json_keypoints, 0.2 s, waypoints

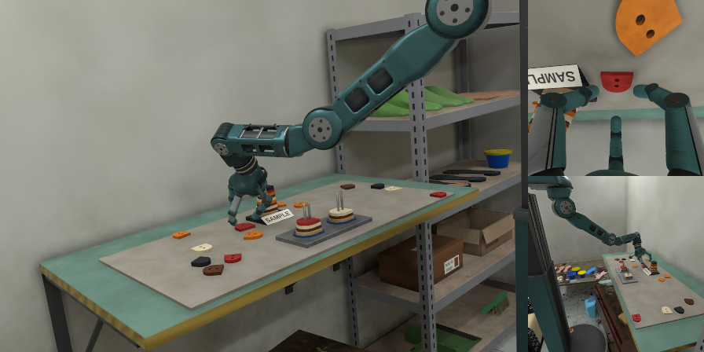R 658 131 48, 49 -6 -87, 52 82 25, 59, tips 0 -38 152, 33 19 152, -33 19 152. Base. Camera -428 905 409, 77 -61 -20, -64 -76 -11
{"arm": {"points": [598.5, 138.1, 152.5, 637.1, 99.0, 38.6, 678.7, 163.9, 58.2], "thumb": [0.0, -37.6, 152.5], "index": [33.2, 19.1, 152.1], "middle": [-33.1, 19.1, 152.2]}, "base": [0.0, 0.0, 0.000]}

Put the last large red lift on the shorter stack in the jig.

{"arm": {"points": [599.0, 137.7, 139.7, 640.5, 103.6, 27.0, 676.2, 160.1, 44.1], "thumb": [0.0, -35.6, 152.6], "index": [30.5, 17.2, 152.0], "middle": [-30.4, 17.1, 152.1]}, "base": [0.0, 0.0, -0.001]}
